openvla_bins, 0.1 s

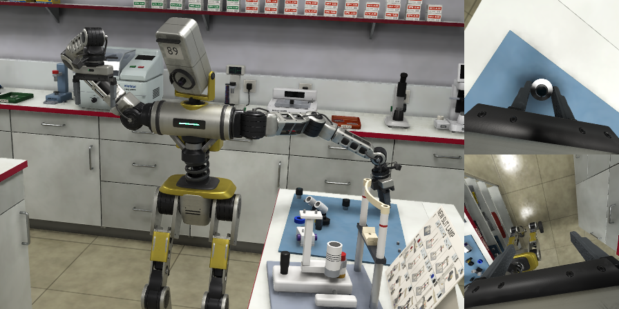R -447 -172 1832, -4 96 28, -98 -9 16, 110. L 617 198 2265, 21 92 33, 21 29 -94, 40. Base. Camera 846, 4 -96 -28

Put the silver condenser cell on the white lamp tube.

128 128 128 128 128 128 255 125 122 118 129 136 133 1 128 128 128
